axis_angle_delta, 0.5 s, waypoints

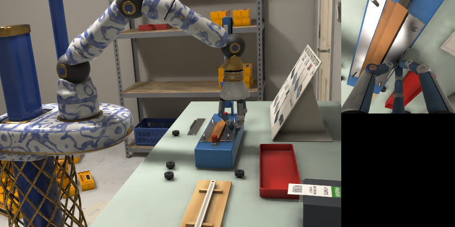R 604 0 954, 0 0 -100, 100 1 0, 4, tips 0 -11 146, 10 6 146, -6 6 148. Base. Camera 763 -1236 1367, -28 92 -28, 96 27 -7

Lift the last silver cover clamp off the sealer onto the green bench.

position: 0.0 0.0 0.0; rotation: -0.45 0.77 -0.46 0.1; gripper: 1.7; thumb: 0.0 2.2 -1.3; index: -2.5 -1.5 -1.8; middle: 2.3 -1.6 -2.1
base: 0.0 0.1 0.0
